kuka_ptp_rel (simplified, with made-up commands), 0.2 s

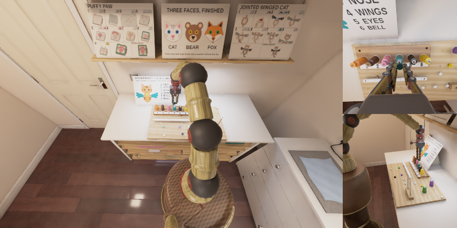R joints 21 32 24 73 0 51 9, 663 -248 1031, -1 0 -100, -51 -86 0, 17. Torso joints 328. Base. Camera 45 150 1812, 52 -30 -80, -50 -87 0

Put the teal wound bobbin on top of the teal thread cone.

PTP_REL {A1 0.12, A2 0.14, A3 0.09, A4 -0.04, A5 0.01, A6 -0.19, A7 -0.12}
GRIP(0.0)
